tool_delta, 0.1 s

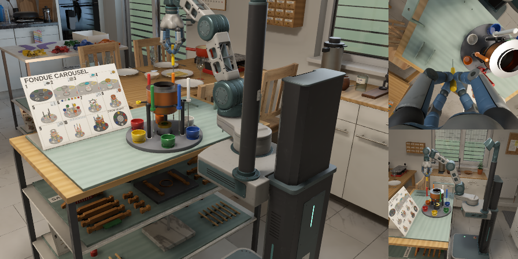R -93 327 1702, 0 100 2, -84 1 -54, 7, tips 0 -14 156, 13 0 157, 0 13 157, -13 0 157. Base. Camera 673, 0 39 92, 100 -1 0

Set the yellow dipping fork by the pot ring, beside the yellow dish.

R501564497499499463493t500517491i473500482m500473482r526500483 B500500500
